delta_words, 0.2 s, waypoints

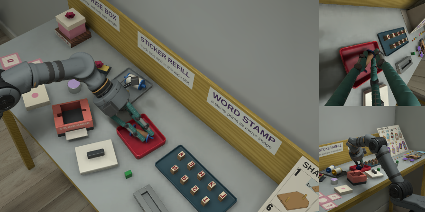R 8 1023 673, 64 71 -28, 66 -70 -28, 26. Base. Camera 1884, 4 79 61, 100 -5 0

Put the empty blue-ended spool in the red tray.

R down 1 close 6
